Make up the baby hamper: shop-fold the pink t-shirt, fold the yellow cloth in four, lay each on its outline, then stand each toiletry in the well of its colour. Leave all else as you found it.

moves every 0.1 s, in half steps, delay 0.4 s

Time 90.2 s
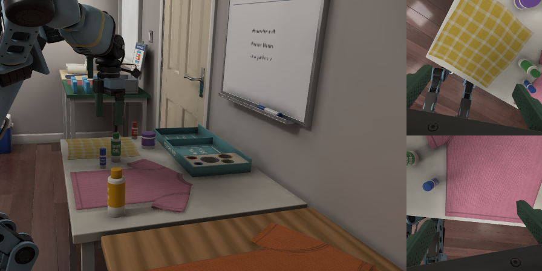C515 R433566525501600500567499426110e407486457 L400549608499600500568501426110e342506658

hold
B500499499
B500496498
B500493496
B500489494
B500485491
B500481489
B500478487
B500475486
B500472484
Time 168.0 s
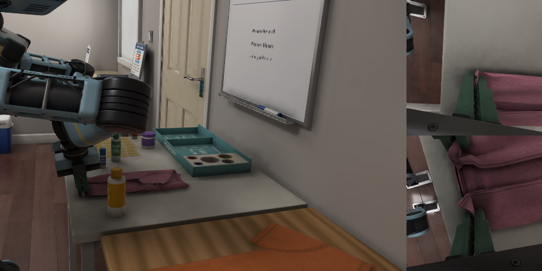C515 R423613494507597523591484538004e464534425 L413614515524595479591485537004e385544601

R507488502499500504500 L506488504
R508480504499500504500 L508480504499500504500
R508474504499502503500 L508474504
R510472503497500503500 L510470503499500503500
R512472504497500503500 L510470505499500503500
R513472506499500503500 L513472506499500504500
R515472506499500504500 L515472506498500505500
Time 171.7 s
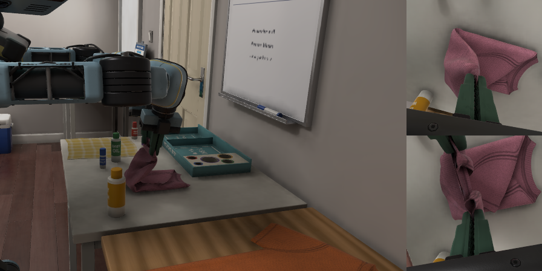C515 R470587513482598514592511538004e464523430 L459588534500596471592511538003e394529594

R527520510 L525520510
R525522510499500503500 L525522510499500503500
R522524509498500505500 L522522509499500504500
R520524508 L520524510499500504500
R518524509499502503500 L518524509499500504500
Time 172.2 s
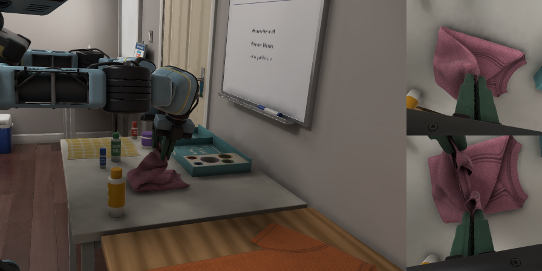C515 R478591516479597512591516537004e463528437 L467592538497595469591516538003e399532588

R515524507499502503500 L515524507499500504500
R513526506499500503500 L515526506499500503500
R512528504499500503500 L512526504499500503500
R510528505497500503500 L510528505499500503500
R510524503497500503500 L510526503499500503500
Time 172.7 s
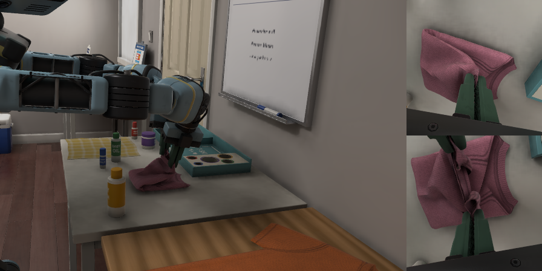C515 R483597518476596511591519537004e461533445 L472598540493595468591519538003e403536582

R508522504499500503500 L508522504499500504500
R507516502499500503500 L505516502
R503512501499500504500 L503512501499500503500
hold
R500502500
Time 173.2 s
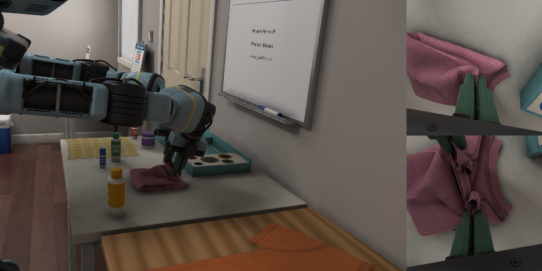C515 R486604520473596509590522536004e458539452 L476605541490594467590522537003e406541576

hold
hold
hold
hold
hold
hold
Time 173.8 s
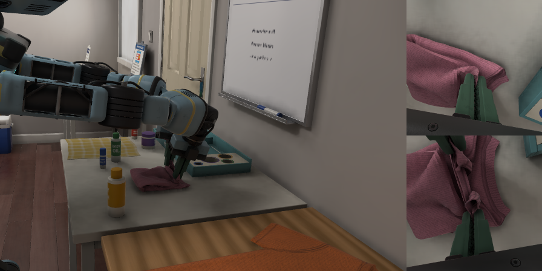C515 R487607520471595509590524536004e456541455 L476607541489594466590524537003e407542573

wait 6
R500500500499500498510 L500500500500500500510
R500498500501498496511 L500498500501500497511
R497496499502498495500 L500498500501500496500
R497496499503500497508e509486482 L498498501501500496508
R497498499503500497500e509488484 L497498499501500496500
R497498499502498495500 L497498499502500495500
R497500499502498493500 L497500499504500492500
R499500498503500490506 L497500499505500490506
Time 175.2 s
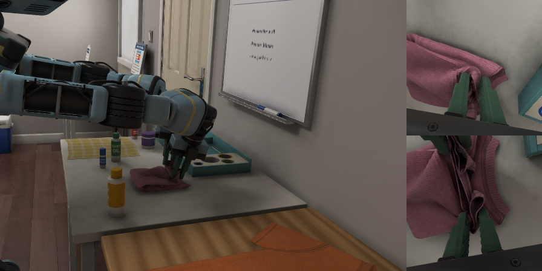C515 R486606520473596509590522537015e457540453 L476607541491594467590522537014e407542574

R497502497504502488500 L496502501504500488500
R497502499506500487500 L496502499504500488503
R497502499506500487500 L498504501504500488500
R497504499504500488506 L498504501504500488503
R499502498505500490500 L498502501505500490500e491488516
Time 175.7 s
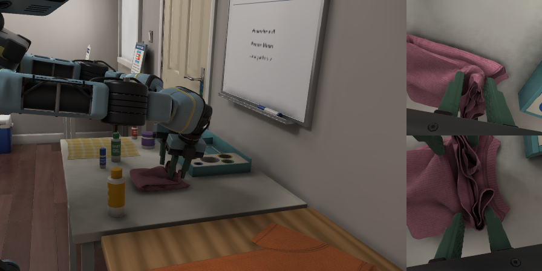C515 R486606520479597511591516538029e460538448 L476607541497595469591515538028e404541579

R500502500505500490500 L500500500505500490500
L502500499504500492500
hold
hold
hold
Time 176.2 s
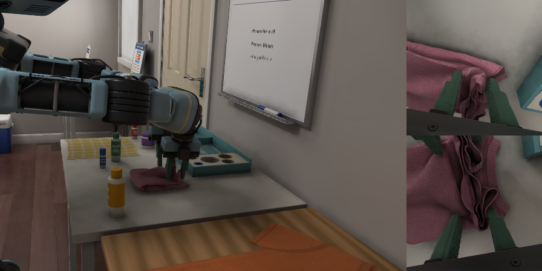C515 R485607519489598515592504538035e462535441 L475608541506596473592505538034e401540585

R503500501501500497500
R505500502 L503500501501500497497
R508500504501500497500 L508500504501500496496
R510500505503500497500 L510500505501500496500
R515502506502500495500 L511502507501500496503
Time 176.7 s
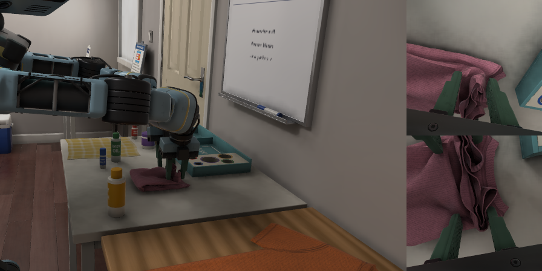C515 R485607519493598517592500538035e462535440 L475608541510596475592500538034e400539586

R517502505501500496500 L513502506
R517502507501500496500 L515500507501500497500
R519500506502500495497 L515500507503500497500
R519500506503500497508 L515502507502500495500
R519502506501500497500 L515502507501500496497
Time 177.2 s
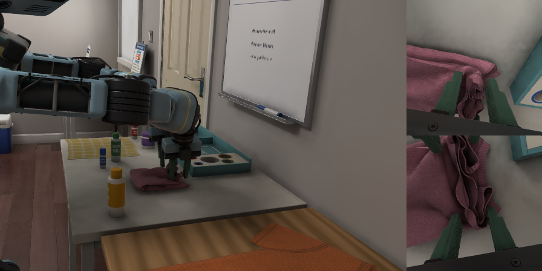C515 R488607520496598519592496538035e462535440 L477608542514596476592496538033e400539586

R517502507501500496500 L515502507501500496500
R517500505 L513500508
R516500503503500497500 L511500507503500497500
R514500504503500497500 L511498507503500497500
R511492500e499488503 L509490507501500497500
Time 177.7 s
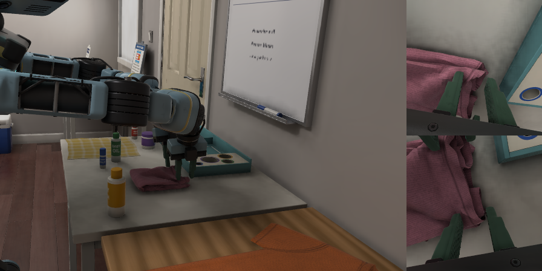C515 R493607522499598520592493538033e461536443 L481608544517596477592493538030e401540584

R508482499e501482502 L505482509499500498503
R509470497 L501472510
R508468493 L500468511
R509466495 L503464508
R505476496 L502476506
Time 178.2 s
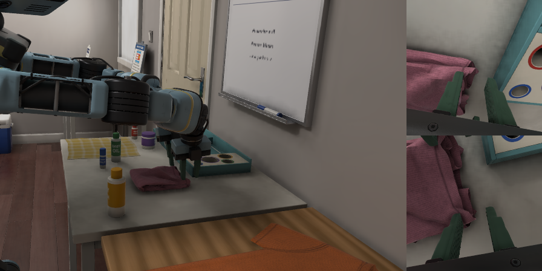C515 R497607523502598522592490538033e461536444 L484607546519596478592490538030e402539583

R503488497 L501488502
hold
R500500500
hold
R497498499500502500500 L498500501
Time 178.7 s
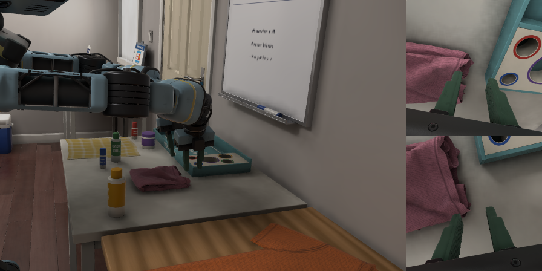C515 R499599521502598522592490538033e462532443 L485599549520596478592490538033e401536585

R495490493497512503500 L494492502503508503500
R490478484494522506500 L490482501506518504500
R480462473493528509500 L485468499508522504500
R470452464493530511500 L479460501508524504500
R466446457493530511500 L475456500508522504500
R461446456493528511500e506456456 L474456498508522506500
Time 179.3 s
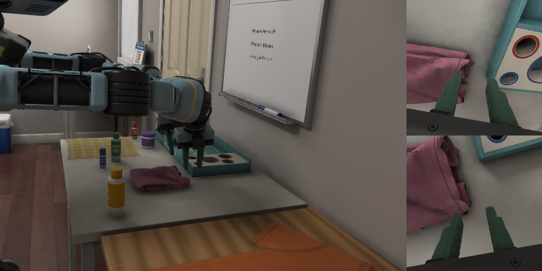C515 R498597520502598520594492533033e462531442 L484598549517596479594491534033e401535585

R459456461493528511500e502456463 L476462498508522506500
R457470466493528511500e501472466 L478470497506522504500
R455482473494526506500e500480470 L481482494505524502500
R454494476495524504500e500484468 L486492490505524502500
R454496476497522503500e499482473 L490492482505524502500
